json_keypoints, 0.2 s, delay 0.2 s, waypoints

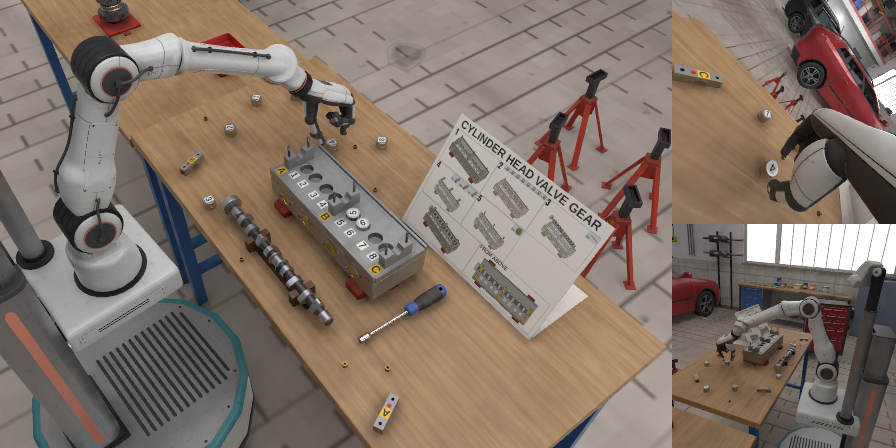R 710 -64 56, -2 -20 -98, 100 -9 0, 30, tips 21 31 176, 22 102 178, 9 61 105, -14 57 94, -30 55 84. Base. Camera -123 -1041 1178, 43 49 -76, 75 -66 0
{"arm": {"points": [712.1, -39.3, 173.0, 685.2, -61.6, 55.6, 734.5, -66.2, 55.6], "thumb": [21.5, 31.0, 176.3], "index": [21.7, 102.2, 178.2], "middle": [8.9, 61.5, 105.0], "ring": [-13.7, 56.6, 93.7], "little": [-30.0, 55.1, 84.4]}, "base": [0.0, 0.0, 0.000]}

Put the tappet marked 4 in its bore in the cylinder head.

{"arm": {"points": [712.2, -40.5, 146.9, 692.8, -62.4, 29.2, 727.5, -65.6, 29.2], "thumb": [22.1, 44.8, 174.9], "index": [22.9, 86.7, 175.9], "middle": [8.6, 62.2, 104.1], "ring": [-13.8, 56.2, 93.2], "little": [-29.6, 55.0, 84.3]}}
